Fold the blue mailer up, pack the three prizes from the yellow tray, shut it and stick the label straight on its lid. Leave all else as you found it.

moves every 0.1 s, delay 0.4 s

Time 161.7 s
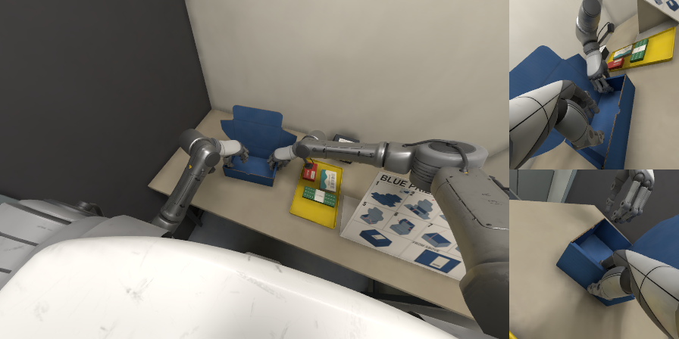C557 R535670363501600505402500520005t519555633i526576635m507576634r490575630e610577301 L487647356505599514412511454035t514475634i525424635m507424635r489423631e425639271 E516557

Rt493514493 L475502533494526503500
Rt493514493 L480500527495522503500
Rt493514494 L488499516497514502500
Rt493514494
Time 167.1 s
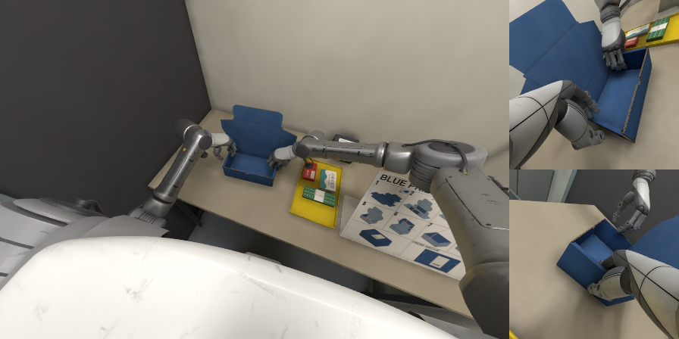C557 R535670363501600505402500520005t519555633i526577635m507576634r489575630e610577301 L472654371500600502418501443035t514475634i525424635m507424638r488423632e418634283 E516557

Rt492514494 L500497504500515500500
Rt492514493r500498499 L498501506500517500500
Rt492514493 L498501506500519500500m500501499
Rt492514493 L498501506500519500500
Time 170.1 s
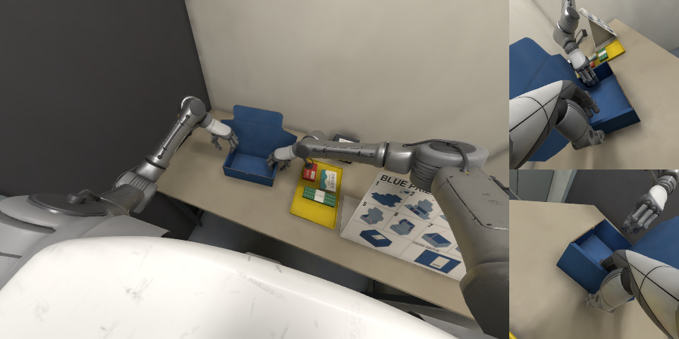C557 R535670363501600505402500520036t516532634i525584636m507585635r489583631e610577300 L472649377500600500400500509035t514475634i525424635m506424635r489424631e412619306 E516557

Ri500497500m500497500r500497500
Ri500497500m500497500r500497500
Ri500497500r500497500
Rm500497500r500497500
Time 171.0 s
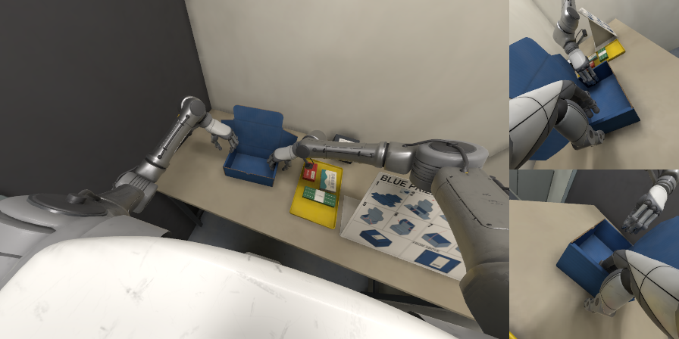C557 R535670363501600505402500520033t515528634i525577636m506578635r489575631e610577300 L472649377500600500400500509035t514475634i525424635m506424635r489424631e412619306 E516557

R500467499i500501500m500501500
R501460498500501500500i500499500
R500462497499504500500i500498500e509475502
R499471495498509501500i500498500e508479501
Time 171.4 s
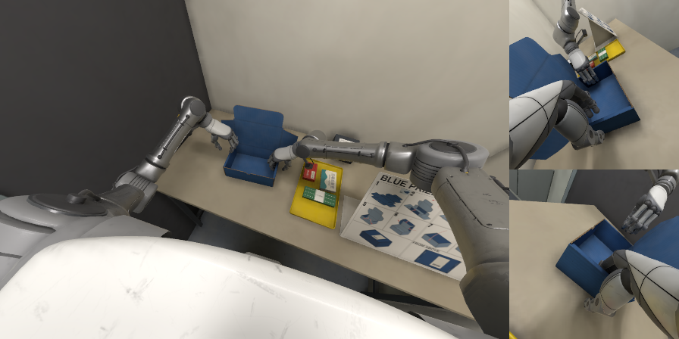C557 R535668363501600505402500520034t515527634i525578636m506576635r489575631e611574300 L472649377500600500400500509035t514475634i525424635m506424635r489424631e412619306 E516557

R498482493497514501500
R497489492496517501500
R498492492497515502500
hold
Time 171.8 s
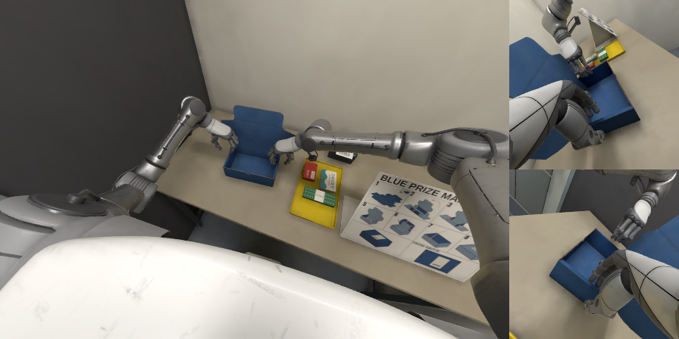C557 R535654363501600505403500523035t514526634i525577636m506577635r489577631e616564301 L472649377500600500400500509035t514475634i525424635m506424635r489424631e411619306 E516557

R500498497500503501500
hold
hold
hold
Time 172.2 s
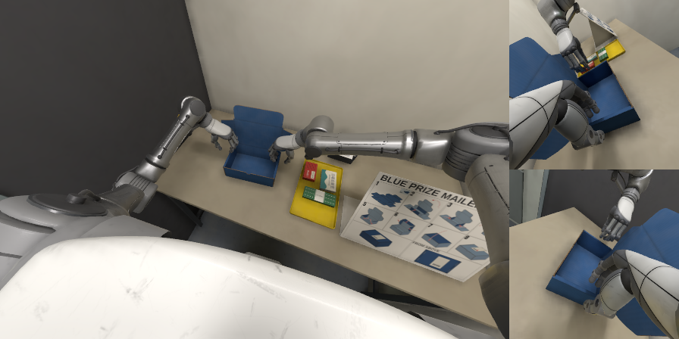C557 R534649360500600500410500543035t514526634i525576636m506577635r489577631e619565298 L472649377500600500400500509035t514475634i525424635m506424635r489424631e412619306 E516557

R502498497500501500500t500497500i500503500m500503500r500503500 L494493500496491496500t500498500i500503500m500503500r500502500e502504497
R505496494500504500500t499493500i500506500m500506500r500506500 L488487501491481491500t500497500m500501500
R510496489500508500500t498491500i500509500m500509500r500509500 L483484502489476488500t501489498i499506499m500503499
R515497485500512500500t498489500i500510500m500510500r500511500 L483483502489476488500t500499500i500501500m500501500
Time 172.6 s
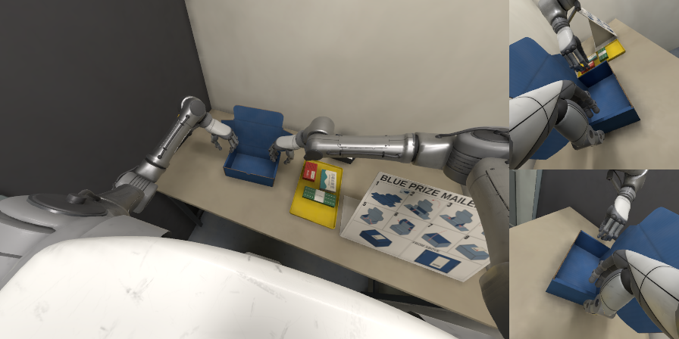C557 R533649360500600500410500544035t514526634i525576636m506577635r489577631e619565298 L472649377500600500400500509035t514475634i525424635m506424635r489424631e412619306 E516557

R521498481500516500500t498489500i500511500m500511500r500511500 L483484501489476489500i500499500
R524498479501519500500t498489500i500511500m500511500r500511500 L484484501489476489500
R525499479501521500500t498489500i500511500m500511500r500511500 L484484502489476488500
R524500481501521501500t498489499i500511500m500511500r500511500 L484485502489476488500
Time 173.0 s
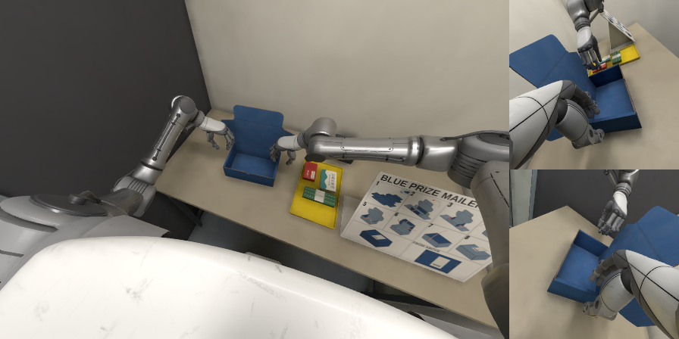C557 R536648357500600500414500551049t513518634i525584636m506584635r489584631e625568293 L467644377514599490402512483026t515469633i525428635m506426635r489426631e410621301 E516557

R523501486501521500500t498489499i500511500m500511500r500511500 L485487504489476488500
R522503490501521500500t498489499m500511500r500510500 L486488505489476489500e507510487
R520505495501521500500t498490499i500506500m500510500r500509500 L488489507489476489500
R519507499500521500500i500504500e500518485 L490491509489476489500
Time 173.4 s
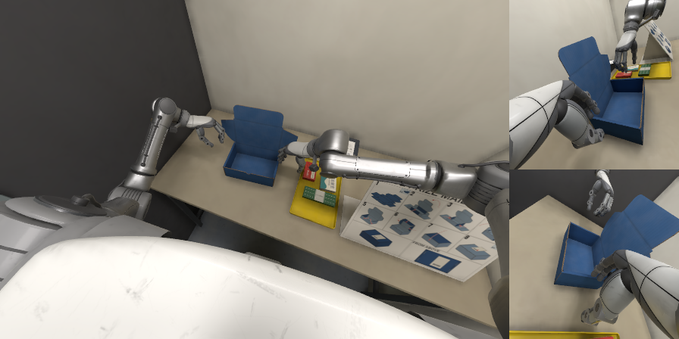C557 R545647350500600501431499572077t511505634i525598636m506598635r489598632e634579279 L461638379535592482417522449030t515472634i525426635m506426635r489426631e408625294 E516557

R518508504500521500500i500505499e496517491 L491492512489476489500
R517509508501521500500e493518493 L491493514489476489500
R515511510501520500500 L493495515489476488500
R515511513501520500500 L494495516489476488500
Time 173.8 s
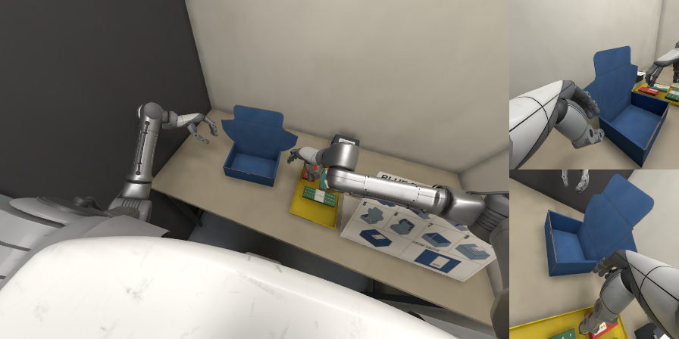C557 R554649347500600502455498589103t509491633i525609636m507611636r489611632e636588270 L456633382555582483443522421030t515472634i525426635m506426635r489426631e411629289 E516557

R515512514501521499500 L495496516489476489500
R515512514501521499500 L497495517490477490500
R514512514501521500500 L503495521492481492500
R514511515501521500500 L510496526494486494500
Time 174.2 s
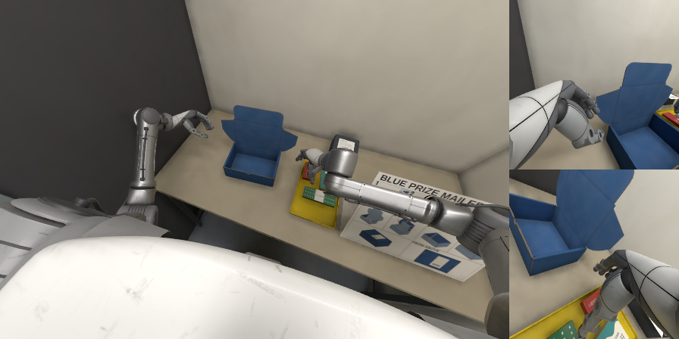C557 R561653351500600503483497599104t509489633i525612635m507613635r489613632e633596267 L454630388572569493476514404030t515472634i525426635m506426635r489426631e417632286 E516557

R513511513501519499500e484512507 L516497528497493497500e522497523
R511510511501516499500 L516499525e517495523
R507505507501510500500 L512499515
hold
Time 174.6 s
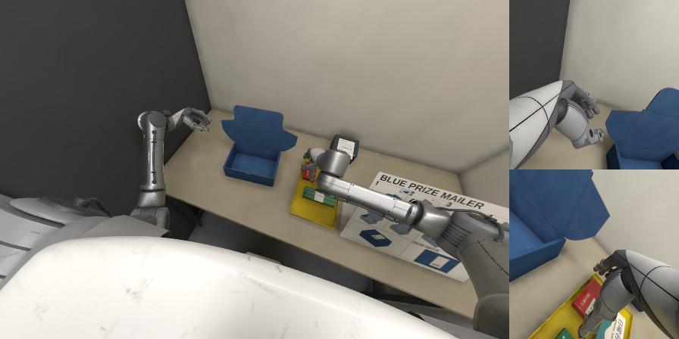C557 R567658357500600503513497599104t509489633i525612635m507613635r489613632e626603268 L454628397581559506506502400030t515472634i525426635m506426635r489426631e426634289 E516557

hold
R499499498
hold
hold
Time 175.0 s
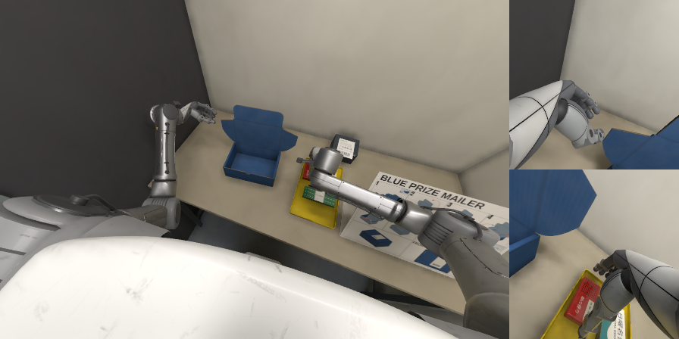C557 R571662361501600504532496595104t509489633i525612635m507613635r489613632e623605269 L459628406582557508510500401030t515472634i525426635m506426635r489426631e430633294 E516557

hold
hold
Rt500499500i500502499
Rt499493497i500511495m500506497r500503498
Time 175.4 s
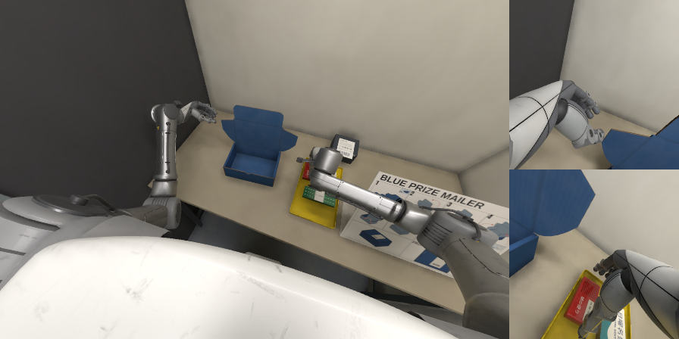C557 R571662361501600504532496595104t509489633i525612635m507613635r489613632e623606269 L459628406581557508510500401030t515472634i525426635m506426635r489426631e430633295 E516557

Rt498482491i500522487m500514491r500512493
Rt497476485i500528480m500522484r500520487
Rt498480487i500522481m500522483r500526480
Rt499488491i500512487m500513488r500517486
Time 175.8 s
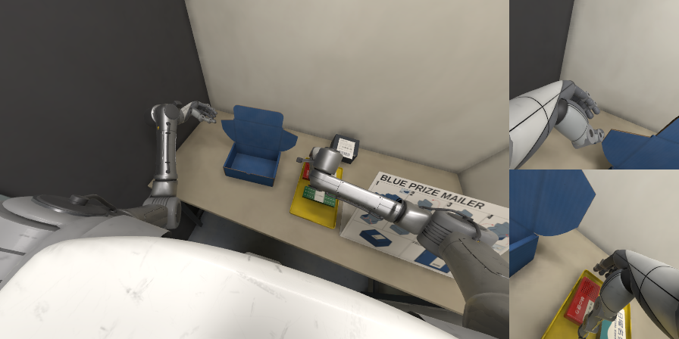C557 R571662361501600504532496595104t508487632i525612635m507614635r489613631e623605269 L459628406581557508510500401030t515472634i525426635m506426635r489426631e430633294 E516557

Rt500494495m500509491
Rr500504495
Rr500503497
Rt500501500i500496504m500495505r500495504
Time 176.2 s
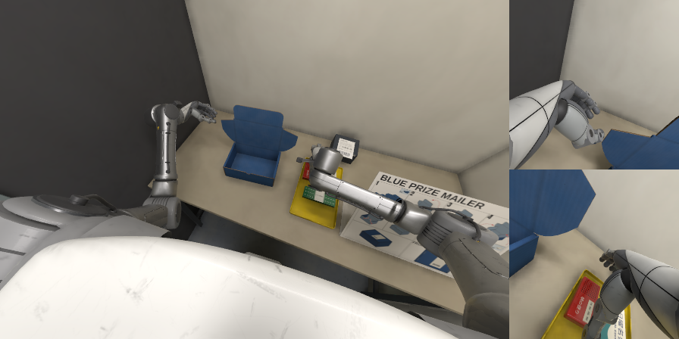C557 R571662361501600504532496595104t506463618i525641614m507638617r488639613e623605269 L459628406581557508510500401030t515472634i525426635m506426635r489426631e430633294 E516557

Rt501505503i500492508m500491509r500490509
Rt501508507i500489510m500488511r500488511
Rt501510509i500488510m500489510r500489510
Rt501512508i500489509m500489509r500489508
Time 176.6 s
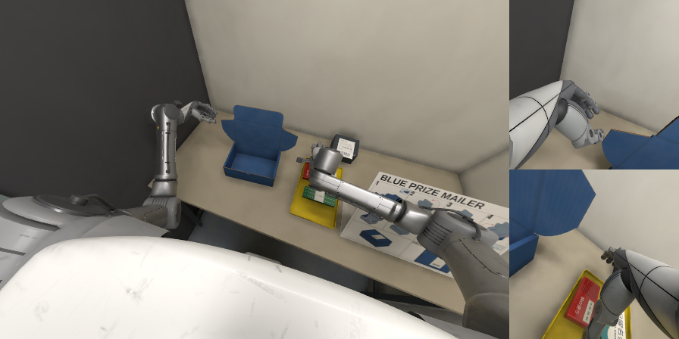C557 R571662361501600504532496595104t506461615i525642613m507642613r488642610e623605269 L459628406581557508510500401030t515472634i525426635m506426635r489426631e430633294 E516557

Rt501511505i500489508m500489508r500489508
Rt501510504i500489507m500489507r500489507
Ri500492505m500494504r500495503
Ri500494503m500494503r500495503
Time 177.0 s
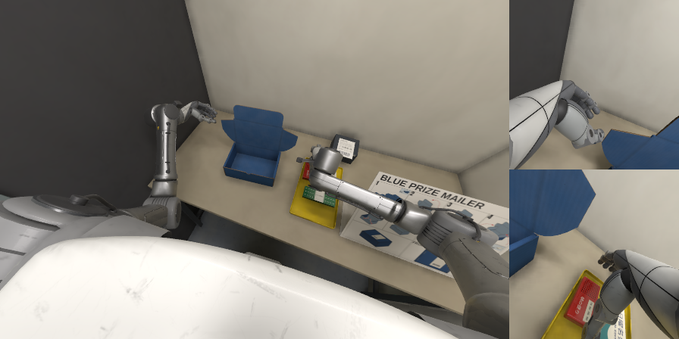C557 R571662361501600504532496595104t507472624i525628625m507628626r489627623e623605269 L459628406581557508510500401030t515472634i525426635m506426635r489426631e430633294 E516557

Rt500503501i500495503m500496502r500497502
Rt501506504
Rt500505501i500493503m500496501
Rt500501500i500498500m500499500
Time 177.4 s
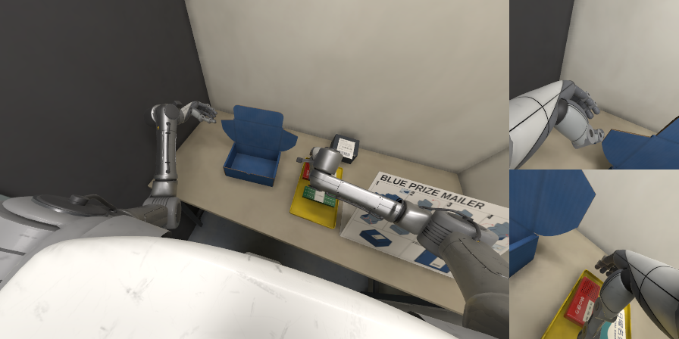C557 R571662361501600504532496595104t508483629i525617632m507617633r489617629e623605269 L459628406581557508510500401030t515472634i525426635m506426635r489426631e430633294 E516557

Rt500502501
Ri500503499
hold
hold
